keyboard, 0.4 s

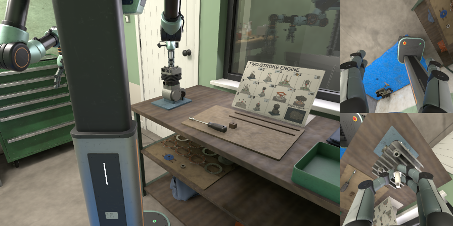R 2 283 1418, 0 100 0, 1 0 100, 4, tips 0 -12 145, 12 10 147, -12 9 146. L -482 300 1069, 0 100 0, 100 0 -2, 126, tips 0 75 145, 12 -74 147, -12 -74 147. Base. Camera 540, -1 40 92, 100 2 0

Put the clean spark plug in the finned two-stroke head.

R> a2 r1 w1 e49 j1 x4
